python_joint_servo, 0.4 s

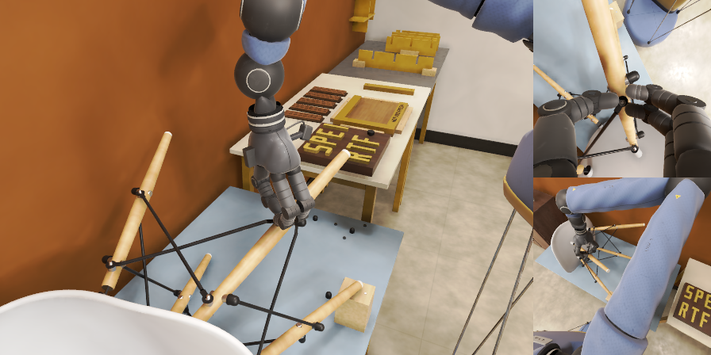R joints 111 32 -110 118 -72 20 58, 621 -90 434, -14 5 -99, -45 89 11, 8, tips 0 -16 158, 15 14 160, -15 15 160. Torso joints 748. Base. Camera 686 528 889, -5 -86 -51, -100 6 0
arm.servo_j([1.935, 0.557, -1.922, 2.063, -1.257, 0.342, 1.013])
arm.gripper.move(0.008)
arm.move_thumb(0.000, -0.016, 0.158)
arm.move_index(0.015, 0.014, 0.160)
arm.move_middle(-0.015, 0.015, 0.160)
torso.move(0.748)
base.move(0.000, 0.000, 0.000)

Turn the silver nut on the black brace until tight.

arm.servo_j([1.989, 0.470, -1.995, 2.038, -1.283, 0.364, 0.238])
arm.move_middle(-0.015, 0.016, 0.160)
